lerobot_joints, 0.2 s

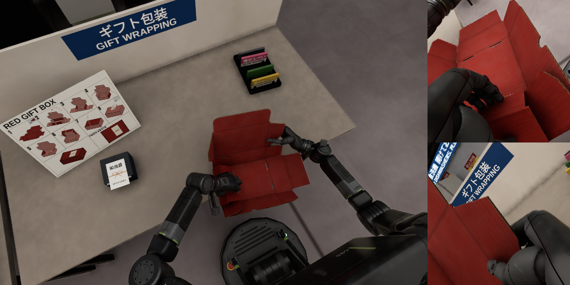R joints 4 18 -5 80 123 -42 -21, 488 -153 908, 21 98 1, 97 -21 10, 0, tips 16 42 123, 20 57 124, 5 51 124, -12 48 120, -27 52 109. L joints 54 39 -80 91 94 -56 -55, 381 91 824, -7 2 -100, 10 100 1, 52, tips 15 -16 124, 21 -80 125, 4 -84 125, -12 -84 121, -28 -82 109. Torso joints 368. Base. Camera 233 237 1818, 34 -18 -92, -44 -90 1
{"right_j1.pos": 3.8, "right_j2.pos": 17.7, "right_j3.pos": -4.6, "right_j4.pos": 79.8, "right_j5.pos": 123.2, "right_j6.pos": -41.7, "right_j7.pos": -20.6, "right_grip.pos": 0, "right_thumb_x.pos": 16.3, "right_thumb_y.pos": 42.0, "right_thumb_z.pos": 123.4, "right_index_x.pos": 20.4, "right_index_y.pos": 56.9, "right_index_z.pos": 124.2, "right_middle_x.pos": 5.1, "right_middle_y.pos": 50.5, "right_middle_z.pos": 123.9, "right_ring_x.pos": -11.7, "right_ring_y.pos": 48.3, "right_ring_z.pos": 120.1, "right_little_x.pos": -27.0, "right_little_y.pos": 52.1, "right_little_z.pos": 109.2, "left_j1.pos": 53.8, "left_j2.pos": 38.8, "left_j3.pos": -79.8, "left_j4.pos": 90.8, "left_j5.pos": 94.4, "left_j6.pos": -55.9, "left_j7.pos": -55.0, "left_grip.pos": 54, "left_thumb_x.pos": 14.9, "left_thumb_y.pos": -15.6, "left_thumb_z.pos": 124.0, "left_index_x.pos": 20.7, "left_index_y.pos": -80.0, "left_index_z.pos": 125.3, "left_middle_x.pos": 4.0, "left_middle_y.pos": -84.3, "left_middle_z.pos": 124.9, "left_ring_x.pos": -12.2, "left_ring_y.pos": -84.1, "left_ring_z.pos": 121.1, "left_little_x.pos": -27.7, "left_little_y.pos": -81.7, "left_little_z.pos": 108.7, "t1.pos": 367.9, "forward.pos": 0.0, "left.pos": 0.0, "turn_left.pos": 0.0}

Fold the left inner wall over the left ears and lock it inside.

{"right_j1.pos": 3.9, "right_j2.pos": 17.7, "right_j3.pos": -4.7, "right_j4.pos": 79.7, "right_j5.pos": 123.0, "right_j6.pos": -41.7, "right_j7.pos": -20.6, "right_grip.pos": 0, "right_thumb_x.pos": 9.5, "right_thumb_y.pos": 65.8, "right_thumb_z.pos": 111.5, "right_index_x.pos": 20.5, "right_index_y.pos": 47.1, "right_index_z.pos": 120.6, "right_middle_x.pos": 4.9, "right_middle_y.pos": 36.1, "right_middle_z.pos": 114.8, "right_ring_x.pos": -11.7, "right_ring_y.pos": 48.2, "right_ring_z.pos": 120.0, "right_little_x.pos": -27.1, "right_little_y.pos": 52.0, "right_little_z.pos": 109.2, "left_j1.pos": 53.8, "left_j2.pos": 37.6, "left_j3.pos": -81.1, "left_j4.pos": 88.9, "left_j5.pos": 93.5, "left_j6.pos": -57.3, "left_j7.pos": -54.0, "left_grip.pos": 39, "left_thumb_x.pos": 15.4, "left_thumb_y.pos": -23.2, "left_thumb_z.pos": 123.7, "left_index_x.pos": 20.7, "left_index_y.pos": -73.6, "left_index_z.pos": 125.3, "left_middle_x.pos": 4.0, "left_middle_y.pos": -76.5, "left_middle_z.pos": 124.6, "left_ring_x.pos": -12.2, "left_ring_y.pos": -82.3, "left_ring_z.pos": 121.2, "left_little_x.pos": -27.7, "left_little_y.pos": -74.7, "left_little_z.pos": 108.7, "t1.pos": 367.6, "forward.pos": 0.0, "left.pos": 0.1, "turn_left.pos": 0.0}
